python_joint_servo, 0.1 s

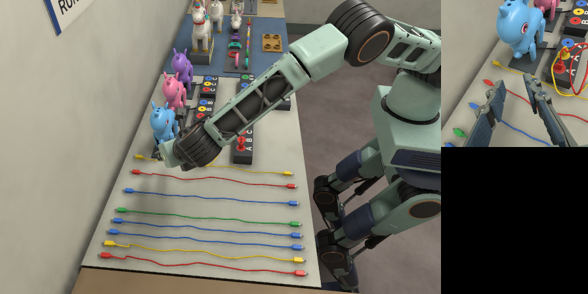R joints -42 61 -11 67 -45 57 112, 674 218 122, 48 -54 -69, -74 -67 0, 34. Torso joints 381. Base. Camera 419 800 749, 13 -70 -70, -98 -19 1
arm.servo_j([-0.729, 1.067, -0.194, 1.170, -0.779, 0.992, 1.948])
arm.gripper.move(0.034)
torso.move(0.381)
base.move(0.000, 0.000, 0.000)

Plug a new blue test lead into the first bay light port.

arm.servo_j([-0.717, 1.030, -0.205, 1.277, -0.904, 0.729, 1.858])
